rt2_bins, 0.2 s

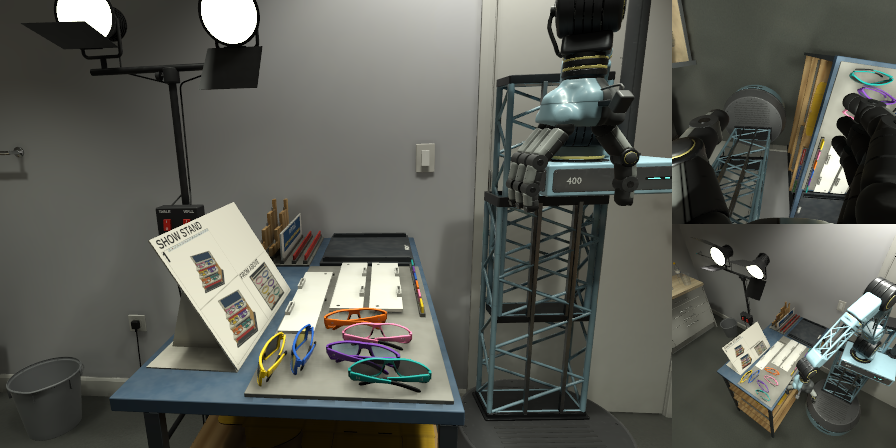R 545 -256 340, 0 0 -100, 0 -100 0, 135, tips 0 -80 176, 30 78 178, 0 78 178, -30 78 178. Base. Camera 1220 -617 452, -98 -3 -22, -2 100 -3

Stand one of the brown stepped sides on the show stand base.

0 127 128 128 128 128 128 29 128 128 128 128 128 128 128 128 128 128 128 128 129 128 118
